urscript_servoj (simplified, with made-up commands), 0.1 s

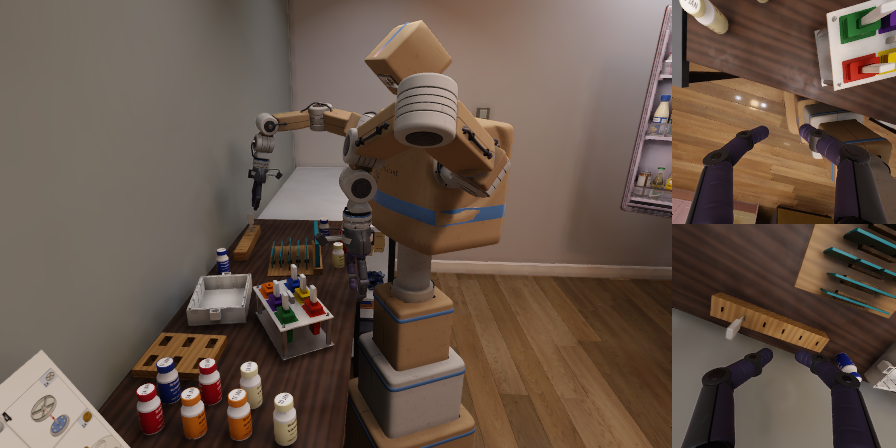R joints 116 79 -122 84 -72 5 5, 364 -584 175, 21 1 -98, 1 100 1, 25, tips 0 -21 145, 0 20 146. L joints 126 33 -121 137 -62 13 -86, 279 234 220, 0 0 -100, -9 -100 0, 34, tips 0 26 146, 0 -25 146. Torso joints 608. Base. Camera 596 1013 683, -31 -89 -35, -94 33 -1
right: servoj([2.0328, 1.3859, -2.1300, 1.4669, -1.2560, 0.0863, 0.0941])
right: rq_move(205)
right: set_thumb([0.000, -0.021, 0.145])
right: set_index([0.000, 0.020, 0.146])
left: servoj([2.2004, 0.5776, -2.1202, 2.3922, -1.0751, 0.2193, -1.5061])
left: rq_move(185)
left: set_thumb([0.000, 0.026, 0.146])
left: set_index([0.000, -0.025, 0.146])
set_torso([0.608])
set_base([0.000, 0.000, 0.0000])

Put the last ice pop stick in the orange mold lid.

right: servoj([2.0096, 1.3343, -2.1916, 1.2493, -1.1979, 0.1344, 0.1046])
right: rq_move(204)
right: set_thumb([0.000, -0.021, 0.146])
left: servoj([2.2020, 0.5781, -2.1196, 2.3920, -1.0758, 0.2219, -1.5066])
left: set_thumb([0.000, 0.025, 0.146])
set_base([0.000, 0.000, 0.0006])
